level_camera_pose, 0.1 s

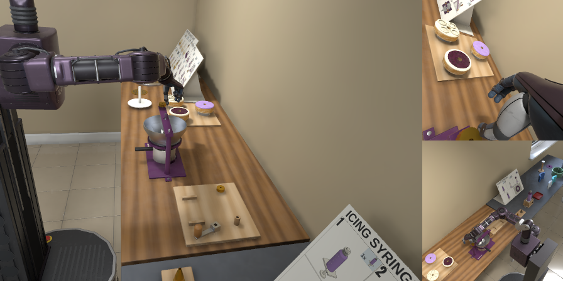R -113 502 1223, 0 100 0, 65 0 76, 42, tips 11 16 104, 20 70 105, 5 71 105, -8 34 55, -18 33 49. Base. Camera 707, 5 48 88, 99 -10 0
R472625556500600500565500576042t500500500i500500500m500500500r500500500l500500500 B500500500

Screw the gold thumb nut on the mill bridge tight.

R471626553500600500565500576047t498495500
